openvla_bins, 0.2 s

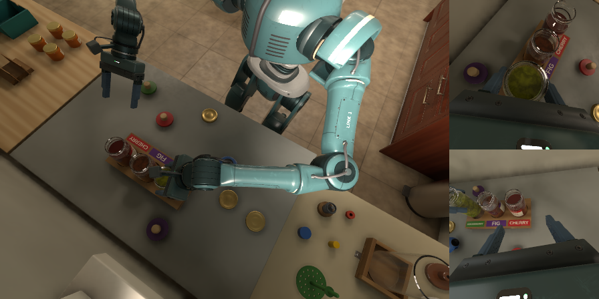R -317 -154 615, -29 87 40, -93 -36 10, 86. L -177 88 597, -66 17 73, 21 -90 39, 70. Base. Camera 1571, 4 -39 -92

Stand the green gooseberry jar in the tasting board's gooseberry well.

128 128 128 128 128 128 200 127 136 143 128 128 128 136 128 128 128
